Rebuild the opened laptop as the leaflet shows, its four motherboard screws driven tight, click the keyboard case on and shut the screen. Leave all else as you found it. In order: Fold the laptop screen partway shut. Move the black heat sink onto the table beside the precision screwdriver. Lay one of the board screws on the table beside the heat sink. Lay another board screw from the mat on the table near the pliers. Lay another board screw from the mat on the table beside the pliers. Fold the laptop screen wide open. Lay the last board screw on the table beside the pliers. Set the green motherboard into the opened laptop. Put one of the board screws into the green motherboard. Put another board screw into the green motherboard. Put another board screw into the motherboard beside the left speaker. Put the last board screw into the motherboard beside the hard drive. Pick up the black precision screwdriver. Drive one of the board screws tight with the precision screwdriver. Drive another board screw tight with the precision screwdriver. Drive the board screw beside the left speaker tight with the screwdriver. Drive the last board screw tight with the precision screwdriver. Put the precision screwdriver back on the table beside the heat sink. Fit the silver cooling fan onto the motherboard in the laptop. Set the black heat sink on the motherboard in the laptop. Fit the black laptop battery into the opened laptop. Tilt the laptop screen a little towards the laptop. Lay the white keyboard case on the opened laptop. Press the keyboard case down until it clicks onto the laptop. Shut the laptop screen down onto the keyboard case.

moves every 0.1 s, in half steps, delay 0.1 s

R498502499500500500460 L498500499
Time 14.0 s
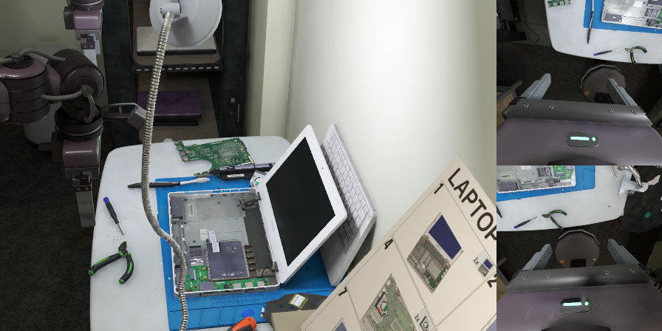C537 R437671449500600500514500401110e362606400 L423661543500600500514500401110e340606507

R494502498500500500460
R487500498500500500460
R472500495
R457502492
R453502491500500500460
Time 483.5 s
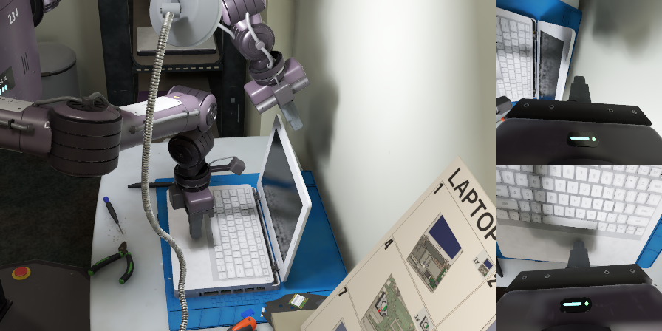C537 R476725485505600499537498407000e442627424 L526680518545589506585455529000e462600576

R482498418496480484500e468472417 L498516502
R483502424496480484500
R485506434498484488500
R489512452498488492500
R495516472498492494500
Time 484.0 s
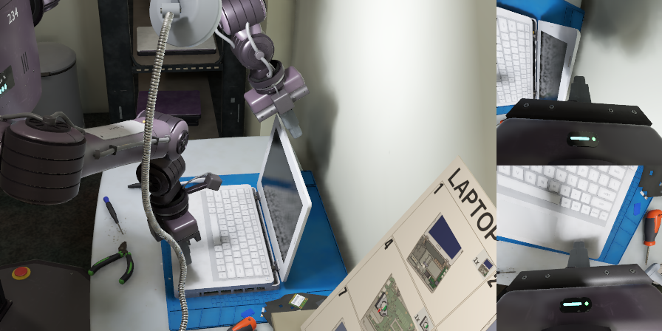C537 R473724466518598499550490414000e434623407 L526682517545589506585455529000e463601576

R496520488
R498520498
R500514502
R500516500
R500518500500500500500
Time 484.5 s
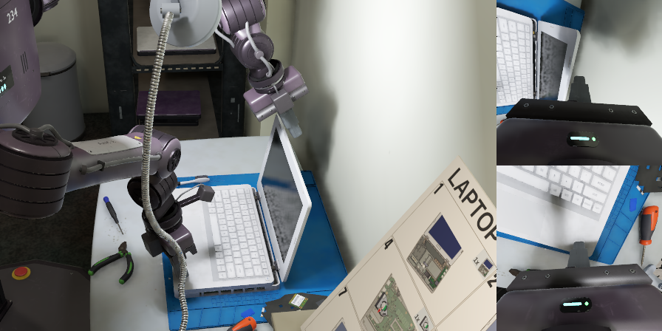C537 R472727462521598499553488416000e432624404 L526682518545589506584455529000e463601576

hold
hold
hold
hold
L502502502
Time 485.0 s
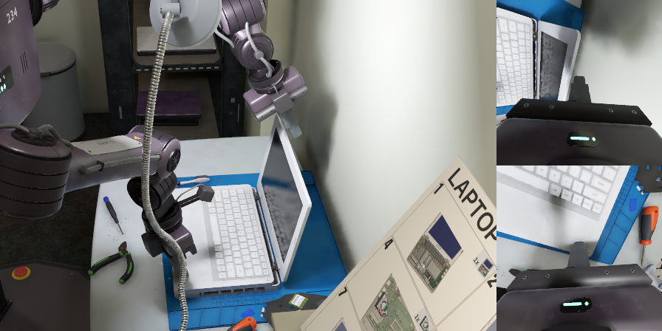C537 R472727462521598499553488416000e432624404 L526682518545589506584455529000e463601576

hold
hold
hold
hold
hold
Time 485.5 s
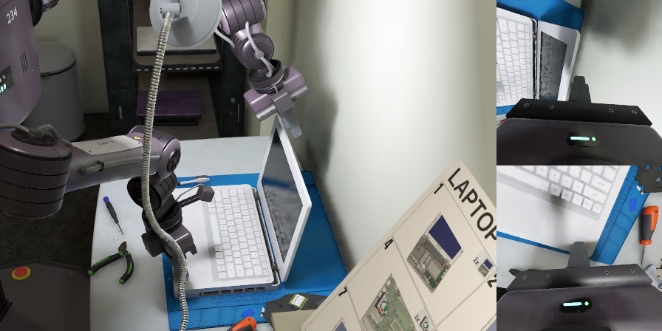C537 R472727462521598499553488416000e432624404 L526682518545589506584455529000e463601576

L502504500
hold
L496504500
L488502500
L478502500
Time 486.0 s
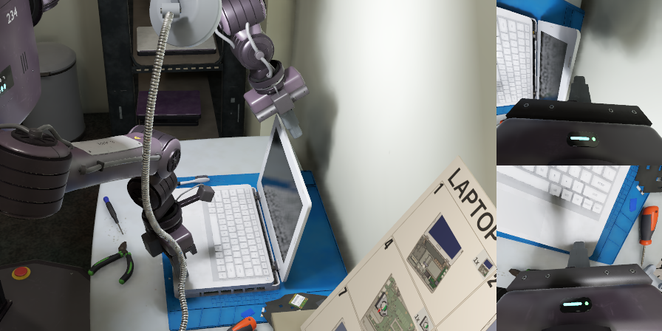C537 R472727462521598499553488416000e432624404 L526682517545589506585455529000e463601576

L462502497500500502500
R498512500 L444502495500500506500
R494504496 L430504493500500508500e490478502
R486488490500500500540e488484486 L422510492500500508500e490474498
R472470479498498502500e480470476 L420516492500500508500e494484500
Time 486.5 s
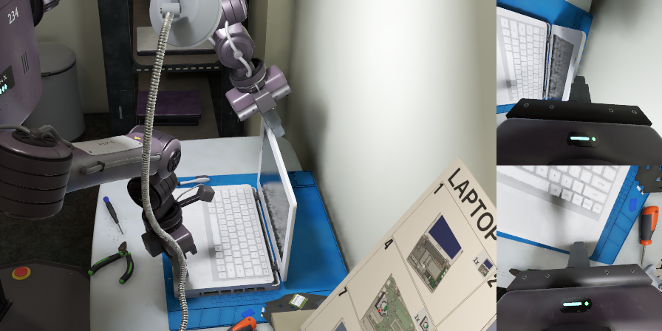C537 R472727462521598500553488416000e432624403 L516681516544590506585457530000e461598578

R463456471500496506500 L420524492498500510500e496486496
R449452463500492510500 L422532492498500510500e494478488
R439454455500490514500 L424542493500500510500
R431458449498488518500 L426546495500500510500
R433464449498486518500 L426554495498500512500
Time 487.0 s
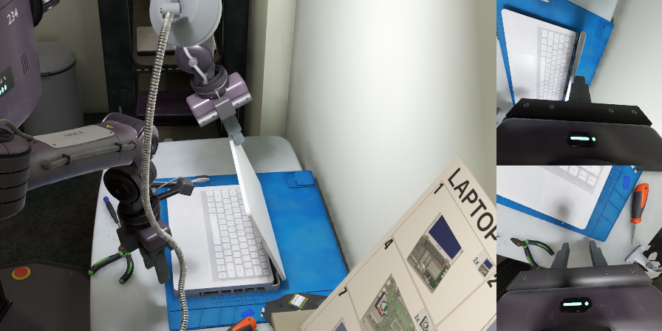C537 R460716452514599500559492419040e422616393 L496685513539592505587462530000e460594576

R441468455500488516500 L430562495498500512500
R455476467500490512500 L436568495498500512500
R470486479498494508500 L444574497498500514500
R482494490498498506500 L452578497498500514500
R494498496 L460580499498500512500
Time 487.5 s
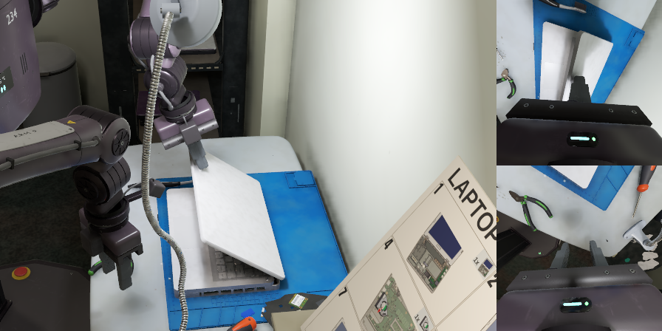C537 R446707441502600500567499426040e410612383 L478700510529596504591471530000e463601573

L468578499500500510500
L476572502500500508500
L484560502500500508500
L492544502500500506500
L496534504500500504500
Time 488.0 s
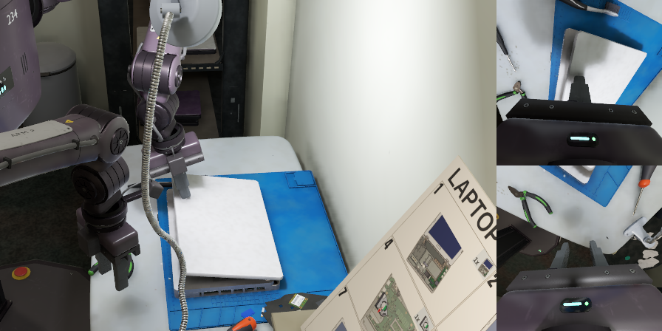C537 R445707440500600500567500426040e409612383 L470718509520598503593480530000e467613569

L496530504
L498528504500500502500
L498526504
L500522504
L500518504
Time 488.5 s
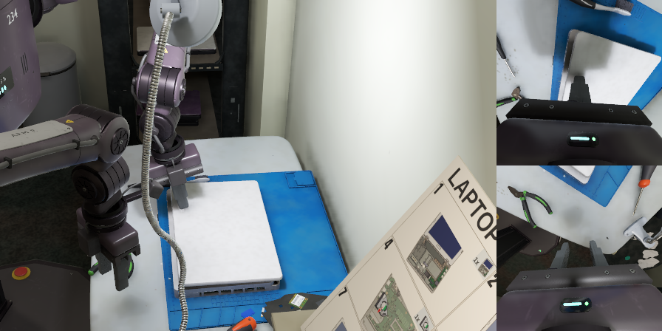C537 R445707440500600500567500426040e409612383 L469724509518598502594482530000e468616569

hold
hold
hold
hold
hold
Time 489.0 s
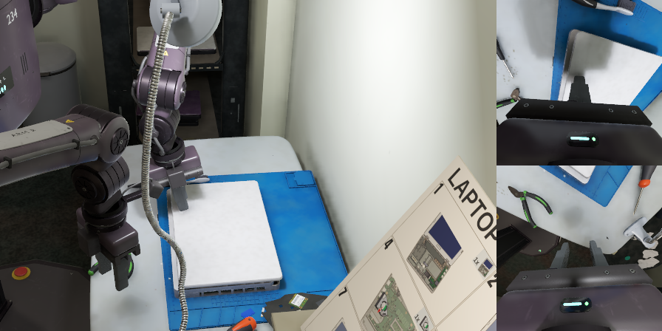C537 R445707440500600500567500426040e410612383 L469725509518598502594482530000e468616568

hold
L500504504
L500494504500500502540
L500478506500498500500
L500460508
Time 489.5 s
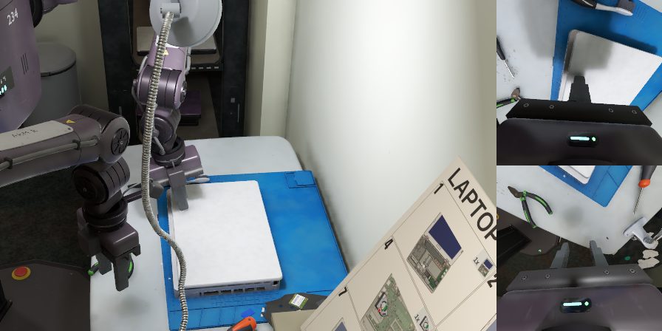C537 R445707440500600500567500426040e410612383 L469724509517598502594483530000e468616569

L504450522498494498500
L507448540498488498500
L509448558496484496500
L513452572496480494500
L514454584496476494500
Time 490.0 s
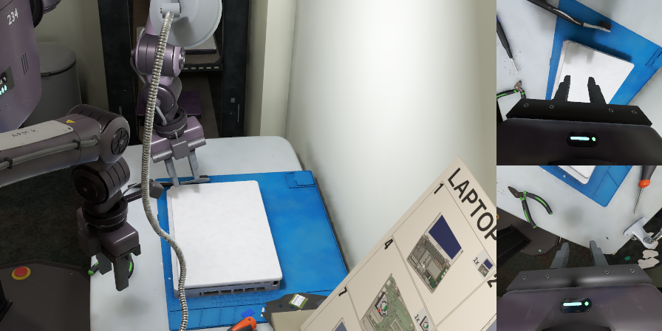C537 R445707440500600500567500426040e409612383 L471710518520598502590481539040e463608581

L514456586494476494500
L512460578496478494500e442486583
Re496494498 L511466566498482494500
L507476546498488496500
L505488530498492498500
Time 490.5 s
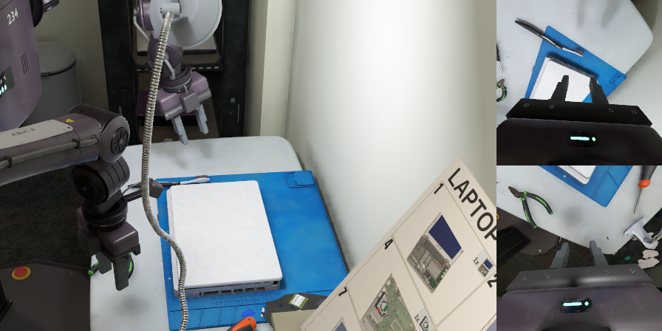C537 R445707440500600500567500426040e409612383 L474698539525597503579478557040e448605605

L502496516
hold
hold
hold
hold
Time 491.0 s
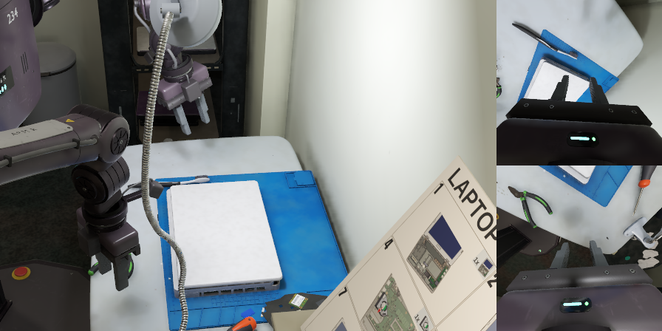C537 R445707440500600500567500426040e409611383 L475696543526597503577478560040e444606609

L500504502
hold
hold
hold
L500502502
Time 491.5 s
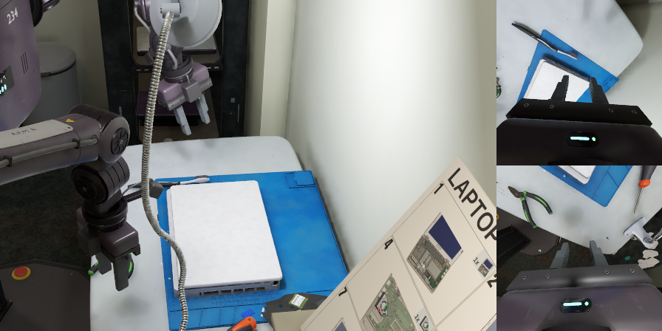C537 R445707440500600500567500426040e409611383 L475696543526597503577478560040e444606609

hold
hold
